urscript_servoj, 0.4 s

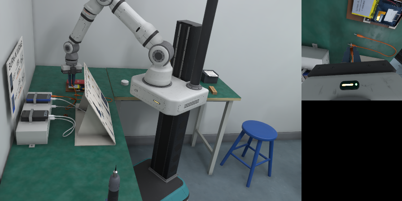R joints 62 49 105 5 29 38, 311 -452 95, 2 6 -100, -97 26 -1, 9. Torso joints 606. Base. Camera 1149 941 828, -67 -60 -44, -70 70 13
servoj([1.0825, 0.8511, 1.8242, 0.0947, 0.5089, 0.6632])
rq_move(235)
set_torso([0.606])
set_base([0.000, 0.000, 0.0000])

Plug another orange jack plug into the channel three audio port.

servoj([0.9231, 0.8817, 1.7493, 0.0159, 0.5627, 0.1125])
rq_move(254)
